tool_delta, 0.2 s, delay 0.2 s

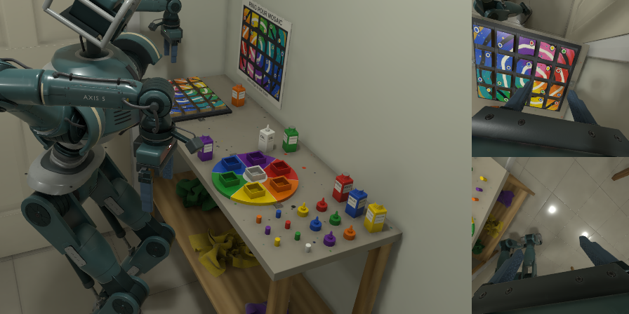R -117 623 853, 0 100 0, -22 0 -98, 110. L -213 760 1955, -3 100 0, -44 -1 90, 70. Base. Camera 923, 4 53 85, 100 -7 0

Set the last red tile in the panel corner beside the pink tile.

done
